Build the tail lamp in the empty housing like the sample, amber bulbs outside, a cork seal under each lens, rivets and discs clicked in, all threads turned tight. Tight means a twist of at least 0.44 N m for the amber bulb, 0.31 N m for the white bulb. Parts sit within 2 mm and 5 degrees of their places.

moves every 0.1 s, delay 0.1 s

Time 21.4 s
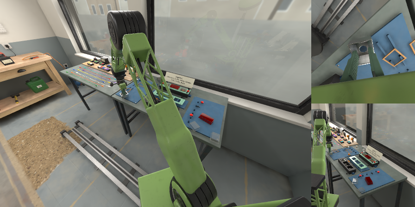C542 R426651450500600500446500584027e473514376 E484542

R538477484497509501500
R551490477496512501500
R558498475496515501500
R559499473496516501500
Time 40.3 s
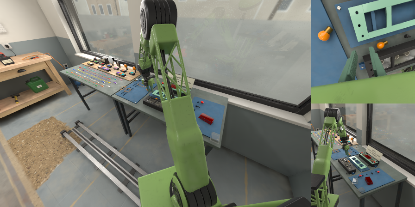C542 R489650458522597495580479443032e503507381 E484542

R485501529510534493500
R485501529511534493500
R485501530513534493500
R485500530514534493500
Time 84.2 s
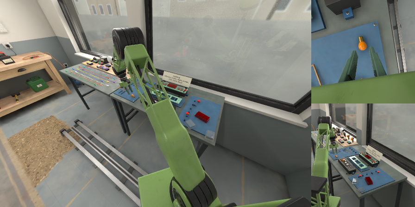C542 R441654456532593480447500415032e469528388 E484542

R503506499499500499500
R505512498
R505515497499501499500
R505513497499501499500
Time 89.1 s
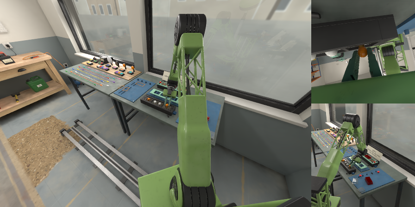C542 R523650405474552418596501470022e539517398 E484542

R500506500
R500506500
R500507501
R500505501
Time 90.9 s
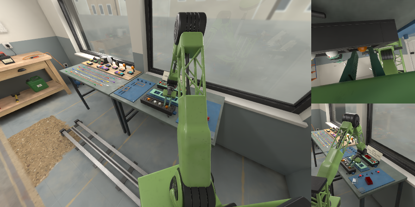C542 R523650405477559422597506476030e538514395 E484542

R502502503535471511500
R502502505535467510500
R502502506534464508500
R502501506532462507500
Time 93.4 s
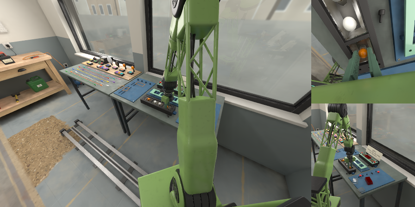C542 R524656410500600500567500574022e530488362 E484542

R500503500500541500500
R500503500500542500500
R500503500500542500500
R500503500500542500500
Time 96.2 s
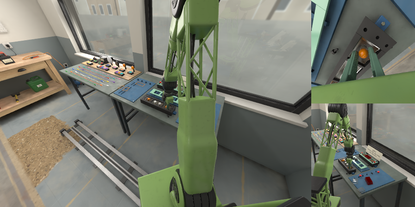C542 R525656410500600500529500404029e530488361 E484542

R491485505500489500500
R480490512500473500500
R473496517500463500500
R471499518500459500500
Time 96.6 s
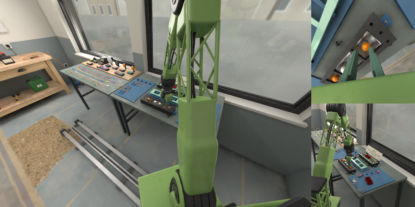C542 R519651413500600500551500414029e526487359 E484542

R475503516500465500500
R483508511500476500500
R492511505500487501500
R497513502500496501471
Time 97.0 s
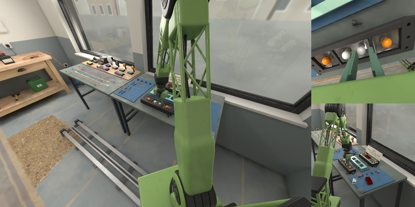C542 R510653419500600500584500445029e521490363 E484542

R500509500
R500505500
hold
hold
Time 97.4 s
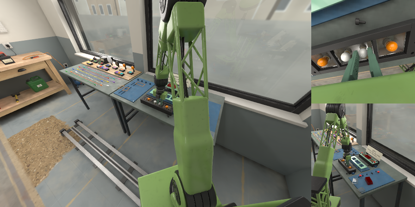C542 R510656419500600500584500447023e521491365 E484542

R500503501500509500500
R500503501500521500500
R500503501500532500500
R499504501500539500500
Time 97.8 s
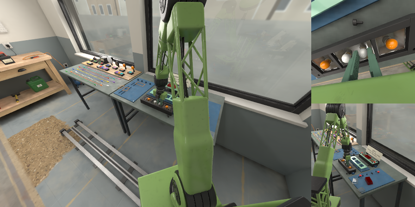C542 R510656419500600500576500435023e521491365 E484542

R499504501500542500500
R499504501500542500500
R500504501500542500500
R500503501500542500500
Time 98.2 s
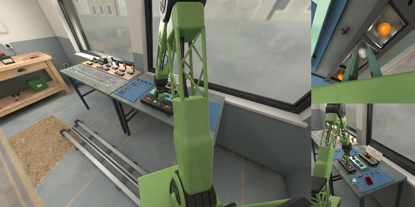C542 R510656419500600500520500402023e521491365 E484542

R499503501500542500500
R499503501500542500500
R499503501500542500500
R499503501500542500500
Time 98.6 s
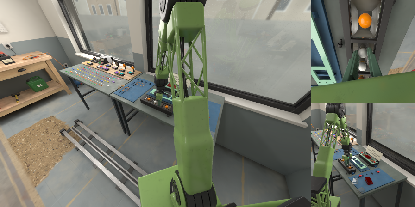C542 R510656419500600500461500408023e521491365 E484542

R499503501500542500500
R500503501500543500500
R500503500500535500500
R501503499500519500500
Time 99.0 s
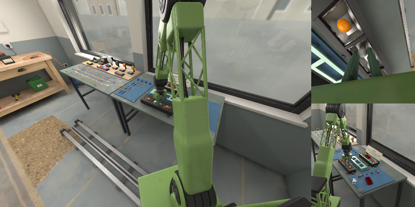C542 R510656419500600500420500440023e520491365 E484542

hold
hold
R500500500500500500500
hold
hold
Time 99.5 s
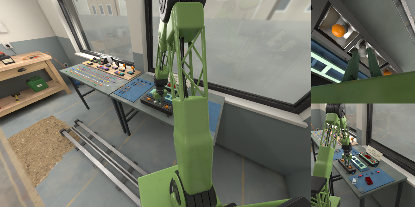C542 R509656419500600500412500452022e520491365 E484542

hold
R501500500500500500510
R501500500500500500506
hold
hold
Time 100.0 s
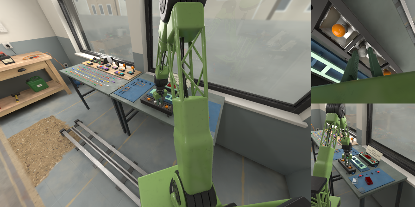C542 R510656419499600500412500452028e521491365 E484542

R500501501
hold
R500500501
R500494500500501500500
R500485499500500500500
R498485500500486500500
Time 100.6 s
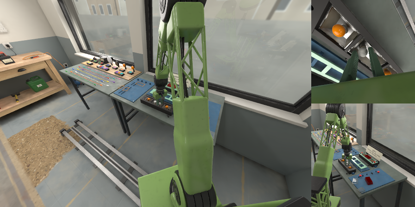C542 R510656419500600500412500452028e521491364 E484542

R495491503500469500500
R493497505500460500500
R493499504500459500500
R493500504500459500500
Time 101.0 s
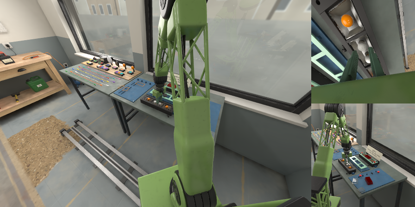C542 R508651420500600500436500423029e520489361 E484542

R493501505500458500500
R493500505500458500500
R493500505500459500500
R493500504500459500500
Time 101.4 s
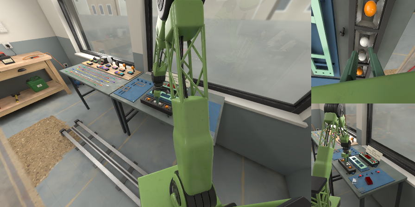C542 R505651422500600500492500400029e519490363 E484542

R493500504500459500500
R493500504500458501500
R493500504500458501500
R494502504501463500500
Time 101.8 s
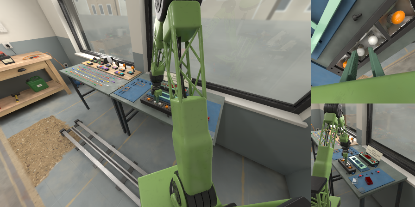C542 R501651424500600500558500419029e517491363 E484542

R495506504501469500500
R497510502500480500500
R499514501500492500471
R499512500500499500500
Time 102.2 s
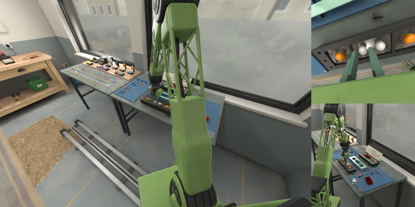C542 R500653425500600500584500446029e515492366 E484542

R500506500
hold
R500504500
R500504500500509500500
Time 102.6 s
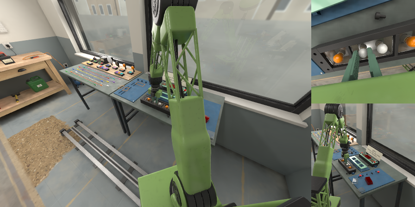C542 R500656425500600500585500447022e515494367 E484542

R500504500500520500500
R500504500500531500500
R499504500500538500500
R499504500500541500500
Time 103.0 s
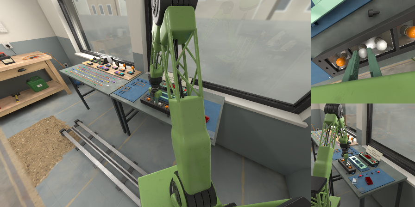C542 R500656425500600500563500422022e515494367 E484542

R499504500500542500500
R500504501500542501500
R499504501500542501500
R499504501500542500500
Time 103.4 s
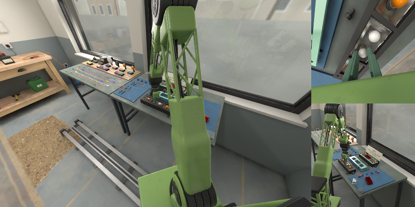C542 R500656425500600500515500401022e515494368 E484542

R499504501500542500500
R499504501500542501500
R499504501500542500500
R499504501500543500500
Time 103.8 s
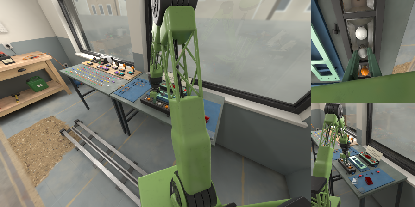C542 R500656425500600500449500414022e514494368 E484542

R499504501500543501500
R501504500500536500500
R501504500500520500500
hold
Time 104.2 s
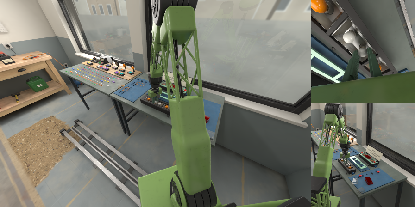C542 R500656425500600500413500450022e515494368 E484542

R500503500
hold
R500500500500500500500
hold
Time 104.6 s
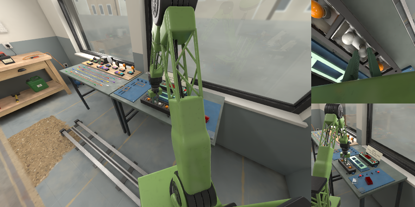C542 R499656425500600500412500452022e515494368 E484542

hold
hold
R500500500500501500510
R500500501500501500506
hold
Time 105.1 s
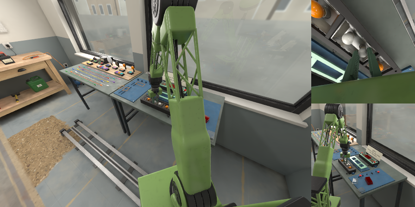C542 R499656425500600500412500452029e515494368 E484542

R500500500500500500500
hold
hold
R501498500
R501491500500502500500
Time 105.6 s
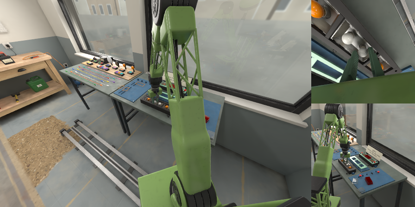C542 R500656425500600500412500452028e515494367 E484542

R499486500500497500500
R497488501500481500500
R495493503500466500500
R494498504500460500500
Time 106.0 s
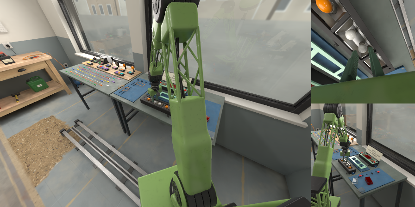C542 R498651426499600500427500431028e515491364 E484542

R494500503500458500500
R495500504500458500500
R494500504500459500500
R494500504500459500500
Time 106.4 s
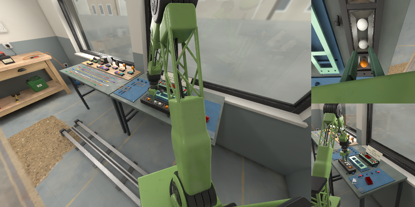C542 R496651427499600500473500404028e514492365 E484542

R494500503500458500500
R494500503500458500500
R494500504500458500500
R494500504500458500500
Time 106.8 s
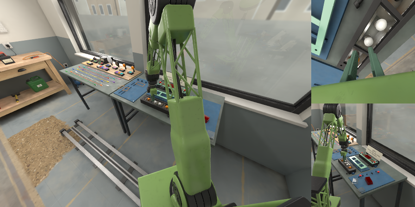C542 R494651429500600500535500406028e512493366 E484542

R494500504501459500500
R494500504501459500500
R495500504500458500500
R495500503500458500500
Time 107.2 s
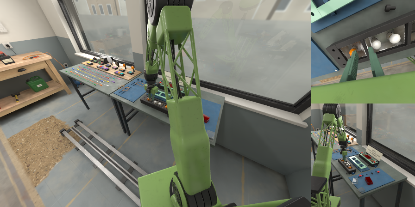C542 R491651431500600500583500444028e511493366 E484542

R494501503500459500500
R494500504500459500500
R494500504500458500500
R494500503500458500500
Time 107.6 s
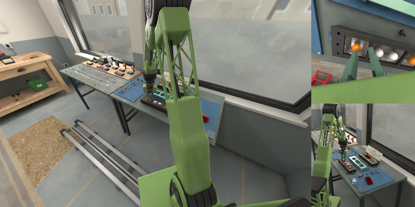C542 R489651432500600500600500503028e510494367 E484542

R494500503500459500500
R494500504500459500500
R494500504500459500500
R495503503500464500500
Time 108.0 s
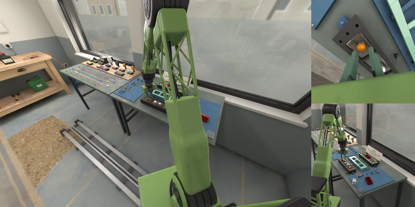C542 R486651434500600500575500566028e508495368 E484542

R497507503500472500500
R498510502500483500500
R499512501500493500472
R500511500
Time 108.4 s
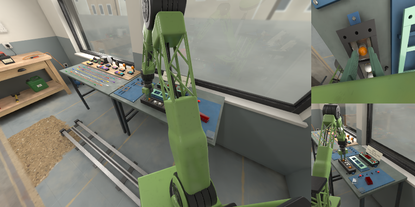C542 R485654435500600500554500584028e507497370 E484542

R500507500
hold
hold
R501506501500508500500
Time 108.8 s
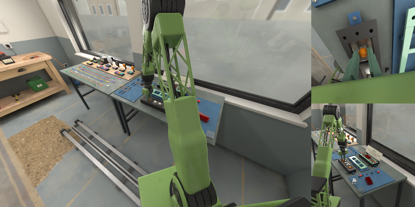C542 R485655435500600500553500585022e506498371 E484542

R501506501500519500500
R501506501500530500500
R500506500500537500500
R500506500500541500500
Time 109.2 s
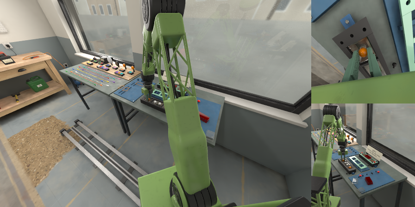C542 R485655435499600500577501564022e506498371 E484542

R500506500500542500500
R500506500500543500500
R500506500500543500500
R500506500500543500500
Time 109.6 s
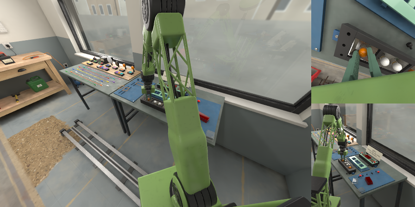C542 R485655435500600500600500508022e506498371 E484542

R500506500500542500500
R500506500500542500500
R500506500500543500500
R500506500499544500500
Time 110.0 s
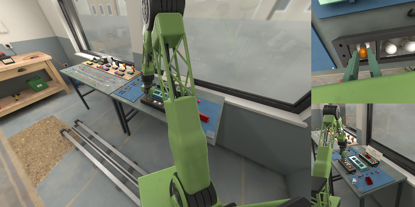C542 R485655435500600501582500443023e506498371 E484542

R499506500499544500500
R499506500500544500500
R499505500500540500500
R500505501500526500500
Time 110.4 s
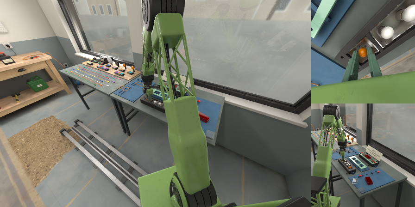C542 R485656435500600500542500409023e506498372 E484542

hold
hold
R500500500500500500500
hold
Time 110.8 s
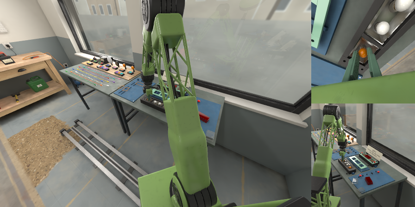C542 R485656434500600499529499404022e506498371 E484542

hold
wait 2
R500500501500500500510
R500500501500500500506
hold
